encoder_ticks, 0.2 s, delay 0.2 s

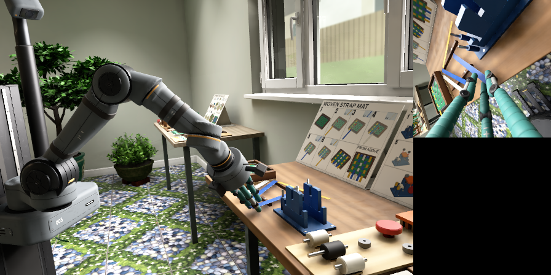R joints 26 -38 36 98 -110 -40 -53, 663 184 30, 27 57 -78, 54 -76 -36, 23. Torso joints 568. Base. Camera 809 -665 384, -30 94 -17, 95 29 -8
2341,1612,2459,3160,796,1587,1443,23,568,0,0,2048

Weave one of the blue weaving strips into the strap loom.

2366,1589,2430,3179,843,1585,1404,20,568,0,0,2048
